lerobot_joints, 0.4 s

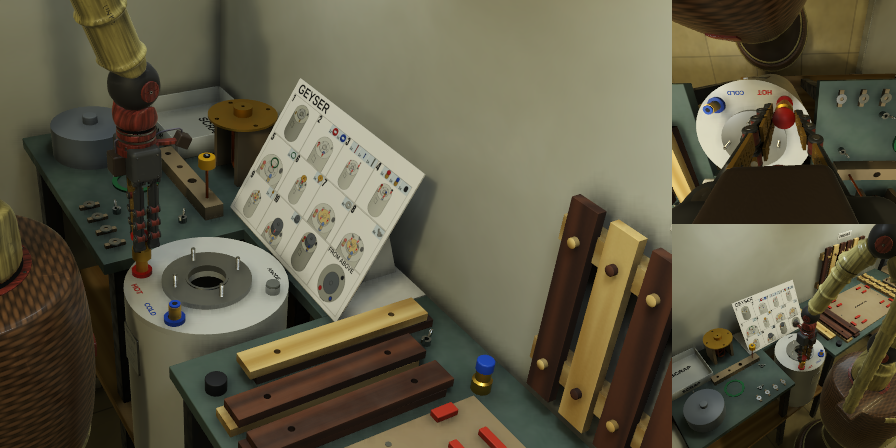R joints -24 -10 46 122 -1 22 -162, 322 130 106, -1 -1 -100, -12 99 -1, 34. Torso joints 266. Base. Camera 5 -1181 986, 40 75 -54, 90 -43 7
{"j1.pos": -24.1, "j2.pos": -9.7, "j3.pos": 45.9, "j4.pos": 122.1, "j5.pos": -0.7, "j6.pos": 22.0, "j7.pos": -162.1, "grip.pos": 26, "t1.pos": 266.4, "forward.pos": 0.0, "left.pos": 0.0, "turn_left.pos": 0.0}

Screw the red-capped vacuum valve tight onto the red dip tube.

{"j1.pos": -24.2, "j2.pos": -9.1, "j3.pos": 46.7, "j4.pos": 121.9, "j5.pos": -0.7, "j6.pos": 20.6, "j7.pos": -161.1, "grip.pos": 21, "t1.pos": 266.4, "forward.pos": 0.1, "left.pos": 0.0, "turn_left.pos": 0.0}
